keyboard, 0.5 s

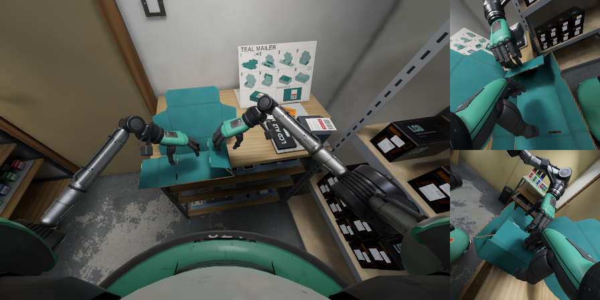R 8 497 373, -16 99 -2, -97 -16 -16, 48, tips 15 15 124, 21 77 126, 4 79 126, -12 79 121, -28 81 109. L -157 512 332, 6 99 -11, -90 0 -44, 84, tips 15 3 124, 21 -96 125, 4 -97 125, -13 -96 122, -27 -95 107. Base. Head 0 53. Camera 1409, 0 81 58, 100 0 0

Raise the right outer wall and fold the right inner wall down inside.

R> index 0 1 0 middle 0 -2 -1 L> a41 r38 s3 k6 q18 l4 x1
